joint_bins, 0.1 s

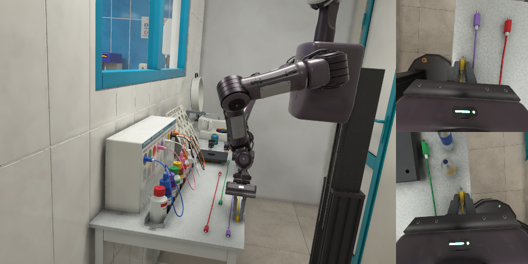R joints 66 50 -123 103 -65 -40 60, 289 -348 15, -1 -42 -91, -100 1 0, 14. L joints 74 10 -136 97 -70 -21 94, 296 184 15, 1 43 -90, 100 -1 0, 14. Torso joints 863. Base. Camera 330 1217 555, 13 -97 -22, -99 -15 8

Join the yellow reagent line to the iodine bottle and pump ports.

132 131 130 136 121 128 133 0 133 130 131 136 122 130 132 0 128 128 128 128
